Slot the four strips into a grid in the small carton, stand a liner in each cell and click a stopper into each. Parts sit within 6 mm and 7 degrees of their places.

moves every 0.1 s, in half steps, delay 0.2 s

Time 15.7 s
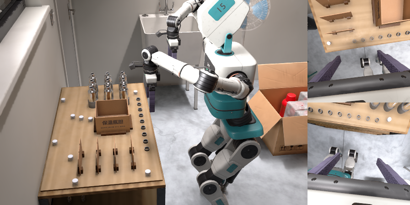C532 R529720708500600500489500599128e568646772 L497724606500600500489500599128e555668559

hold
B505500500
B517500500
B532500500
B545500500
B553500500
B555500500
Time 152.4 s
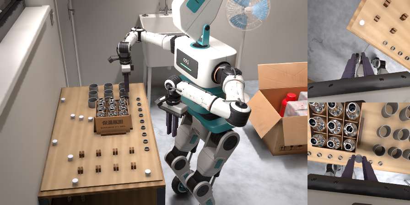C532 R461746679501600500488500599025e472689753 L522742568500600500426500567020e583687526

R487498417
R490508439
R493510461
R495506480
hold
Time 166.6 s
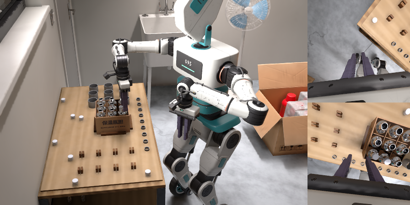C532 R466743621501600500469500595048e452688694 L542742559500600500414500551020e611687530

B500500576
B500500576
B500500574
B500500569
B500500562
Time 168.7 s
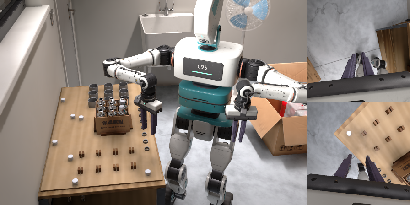C532 R492743580500600500428500569048e447688639 L595742556500600500400500504020e669687562

R424500570
R422500570502502500500
R422498570502504500500
R422498570
R422498570500502502500
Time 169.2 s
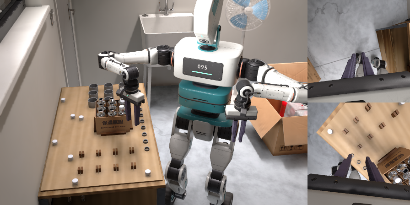C532 R471743599501600500430501572048e439689666 L595742556500600500400500504020e669687562

R422498570502504502500
R422498570
R422498568500504500500
R422500570
R422498570500504502500
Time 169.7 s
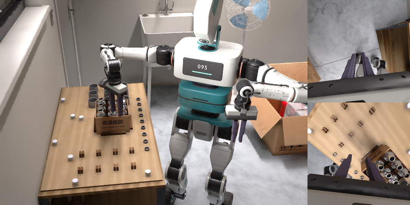C532 R450742618501600500432501574048e440688692 L595742556500600500400500504020e669687562

R422498568
R422498568502504502500
R422498570
R422498570500504500500e520502544
R422500570e517506536
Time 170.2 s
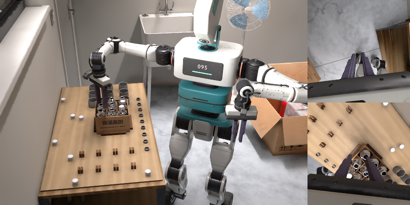C532 R429742638500600500435500576048e446686710 L595742556500600500400500504020e669687562

R422508570500504502500
R424520568
R431540563502504502500
R437556556
R446572547500504502500
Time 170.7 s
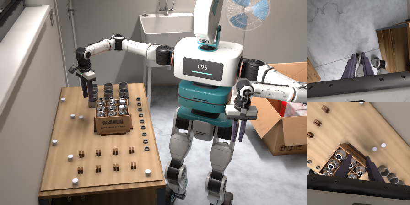C532 R408746657501600500437500578048e451686718 L595742556500600500400500504020e669687562

R457584540
R464586533500502502500
R467580528500504502500
R476560521
R484538514
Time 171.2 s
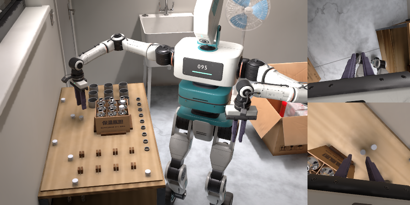C532 R396768668500600500440500580048e450686717 L595742556500600500400500504020e669687562

R493518505
R498506500
R500500500
hold
R500502500
R500514500
R502530500
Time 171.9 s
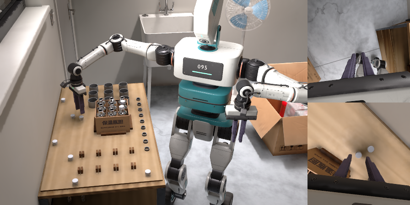C532 R394773670500600500440500580048e450686716 L595742556500600500400500504020e669687562

R502542500
R500546500
R500540500
R500530500
hold
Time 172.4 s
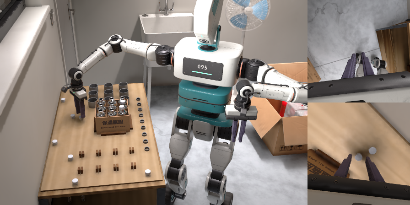C532 R394784669500600500440500580048e448687713 L595742556500600500400500504020e669687562

R500504500
hold
hold
R502500500500500500460
R502500500500500500460
R500500500500500500460
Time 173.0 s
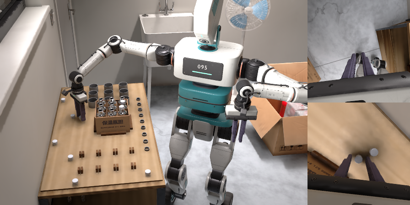C532 R394786670500600500440500580048e448687712 L595742556500600500400500504020e669687562

R500500500500500500462
R500500500
hold
R500496500
R500480500
R500460498e506500515
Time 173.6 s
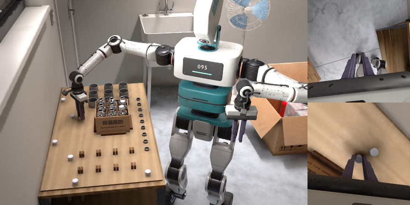C532 R394786670500600500440500580026e448687712 L595742556500600500400500504020e669687562

R506436497e513500523
R513420494e515498524
R523410489
R530406482500500498500
R536404479
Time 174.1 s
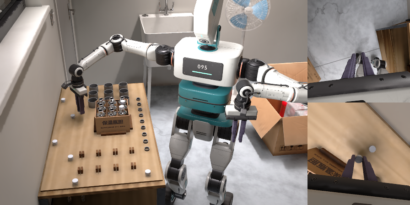C532 R396770669499600500440500580026e452686719 L595743556500600500400500504020e669687562

R542408479
R553418471
R566434465
R579458458e500506502
R589480452e498506496
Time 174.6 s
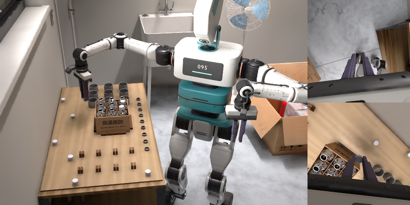C532 R410744661499600500440500580026e454685722 L595742556500600500400500504020e669687562

R590496450e495504495
R592508450e493500489
R589512452e488502483
R581516457
R560514466
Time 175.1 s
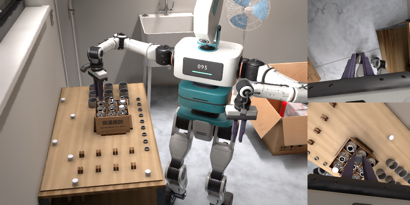C532 R432742649499600500440499580026e452686720 L595742556500600500400500504020e669687562

R540512479
R521506489
hold
hold
hold
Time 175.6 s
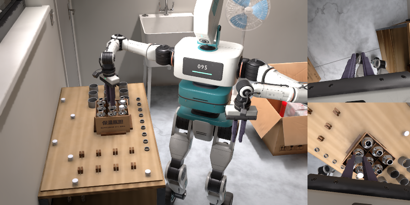C532 R444745643500600500440500580026e450686717 L595742556500600500400500504020e669687562

R500512500
R500524500
R500530500
R500532500
R500532500
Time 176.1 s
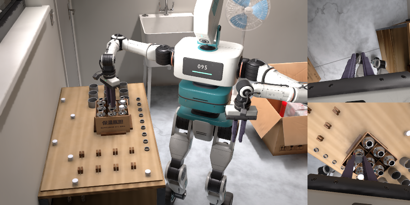C532 R444750643500600500440500580026e451686717 L595742556500600500400500504020e669687562

R502530500502500498500
R502528502
R502532502
R502534504501500496500
hold
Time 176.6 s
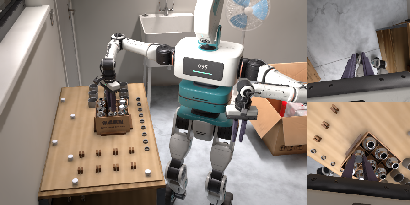C532 R444754642500600500440500580026e450685717 L596742556500600500400500504020e669687562

R502524504502500498500
R501514504
R500508502500500498500
R498502502
R500502502500500500500
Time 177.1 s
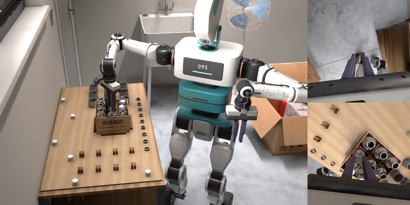C532 R444754642500600500440500580026e451685717 L595743556500600500400500504020e669687562

R500502500
hold
hold
R500502500500500500523
hold
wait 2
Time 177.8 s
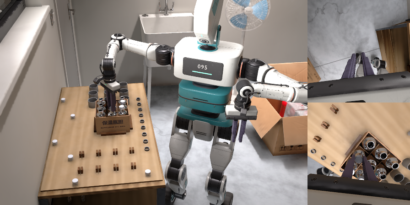C532 R444754642500600500440500580026e451685717 L595742556500600500400500504020e669687562

hold
hold
R500496500
R500480500
R502462498
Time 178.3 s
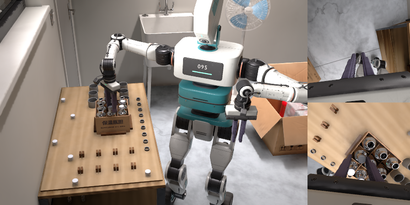C532 R444754642500600500440500580049e451685717 L595742556500600500400500504020e669687562

R508450485
R518450467
R531470442
R542492422
R547514413
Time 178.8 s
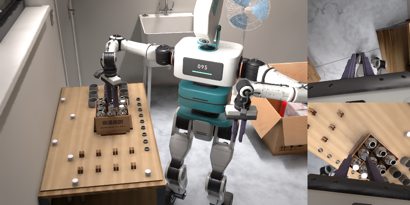C532 R448743635500600500440500580049e446686710 L595742556500600500400500504020e669687562

R547528413
R548534415
R548534415e484510403
R547534413
R547534413
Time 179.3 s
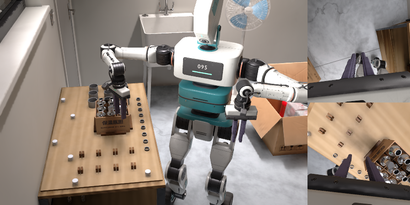C532 R462750609500600501440499580049e439690682 L595742556500600500400500504020e669687562

R548536415
R548534415
R548532415
R546534416
R546534416e533510411
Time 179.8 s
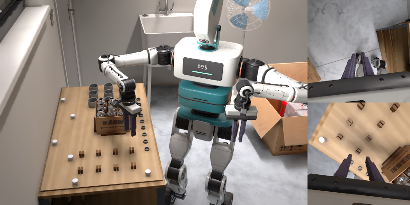C532 R475760586500600501440500580049e441695655 L595742556500600500400500504020e669687562

R546534416
R547532413
R546534416
R544532418
R541530426
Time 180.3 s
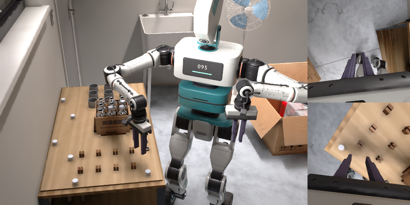C532 R487768564500600501440499580049e453699631 L595742556500600500400500504020e669687562

R529522444
R519514463
R508506481
R501502494
hold
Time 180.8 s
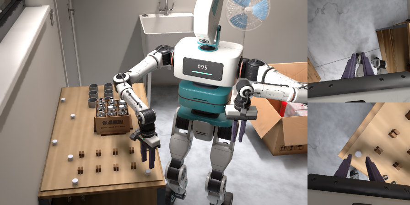C532 R494773551500600500440500580049e463702619 L595742556500600500400500504020e669687562

hold
R498514500
R498532500
R498544500
R500546500
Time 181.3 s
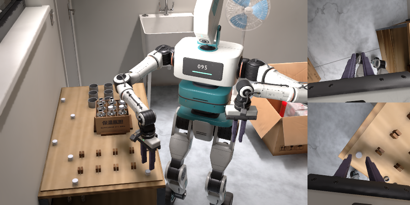C532 R494777551500600500440500580049e464703620 L595742556500600500400500504020e669687562

R500540500
R500530500
R500516500e500500500
hold
hold
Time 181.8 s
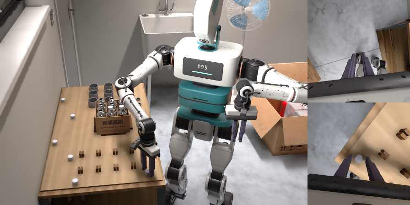C532 R494786551500600500440500580049e465707620 L595742556500600500400500504020e669687562

hold
R498500500500500500460
R498500500500500500460
R500500500500500500460
hold
R500500500500500500460
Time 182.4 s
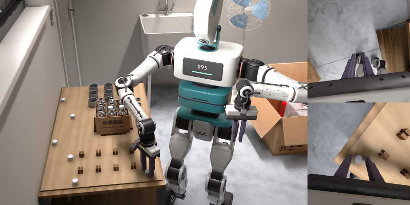C532 R494786551500600500440500580030e465707620 L595742556500600500400500504020e669687562

hold
R500496500
R500480500
R500460502
R495438511
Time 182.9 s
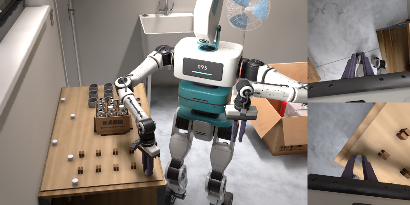C532 R494784551500600500440500580026e464706620 L595742556500600500400500504020e669687562

R489424522
R481420539
R475422554
R471424560e454460550
R470424562
